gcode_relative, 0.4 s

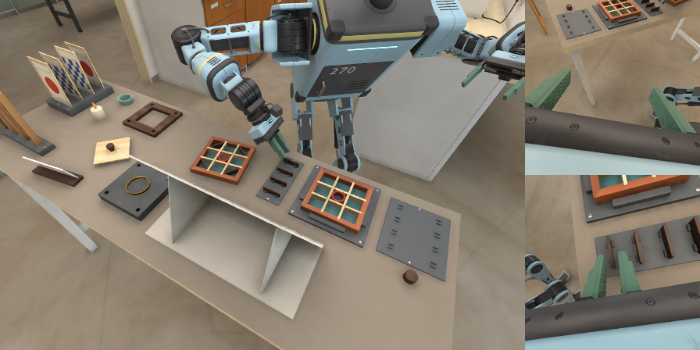R 394 -329 53, 41 51 -75, 78 -62 1, 18. L 369 297 199, 36 -78 -52, -93 -32 -17, 110. Base. Camera 970 -506 623, -65 12 -75, 17 98 1

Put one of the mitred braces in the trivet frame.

T1 G91 G1 X13.1 Y15.5 Z-18.2
